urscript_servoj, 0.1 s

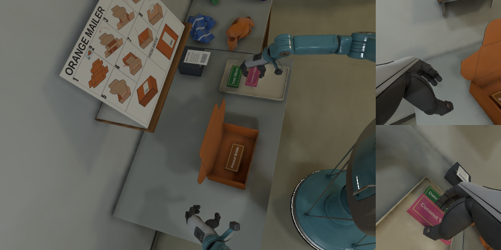R joints 28 46 -20 94 38 -63 19, 546 -379 843, 1 0 -100, 100 -1 1, 47, tips 16 14 125, 21 76 126, 4 76 125. L joints 55 55 -45 92 80 -52 31, 578 257 966, -3 -55 -84, -100 5 0, 50, tips 15 -14 125, 21 -79 125, 4 -79 125. Torso joints 304. Base. Camera 437 335 1906, 28 -35 -89, -94 -28 -18
servoj([0.4921, 0.8097, -0.3409, 1.6482, 0.6685, -1.1078, 0.3363]) # right
rq_move(130) # right
set_thumb([0.016, 0.014, 0.125]) # right
set_index([0.021, 0.076, 0.126]) # right
set_middle([0.004, 0.076, 0.125]) # right
servoj([0.9633, 0.9685, -0.7881, 1.6047, 1.3979, -0.8993, 0.5343]) # left
rq_move(121) # left
set_thumb([0.015, -0.014, 0.125]) # left
set_index([0.021, -0.079, 0.125]) # left
set_middle([0.004, -0.079, 0.125]) # left
set_torso([0.304])
set_base([0.000, 0.000, 0.0000])

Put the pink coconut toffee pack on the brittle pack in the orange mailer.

servoj([0.5053, 0.7746, -0.3581, 1.7862, 0.5839, -1.2158, 0.4545]) # right
rq_move(169) # right
set_thumb([0.016, 0.025, 0.124]) # right
set_index([0.020, 0.069, 0.125]) # right
set_middle([0.004, 0.072, 0.125]) # right
servoj([0.9628, 0.9688, -0.7879, 1.6043, 1.3986, -0.8989, 0.5333]) # left
rq_move(122) # left
set_middle([0.004, -0.079, 0.126]) # left
